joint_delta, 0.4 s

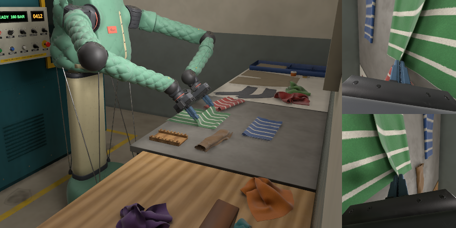R joints 76 41 -111 115 16 -66 8, 752 -113 840, 72 4 -70, 69 4 72, 2. L joints 72 42 -107 117 16 -74 10, 735 124 844, 72 4 -70, -70 -4 -72, 2. Torso joints 757. Base. Camera 1434 -1548 1393, -47 82 -32, 86 51 2

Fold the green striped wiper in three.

R484501498500458496518498 L492497486500460494523501
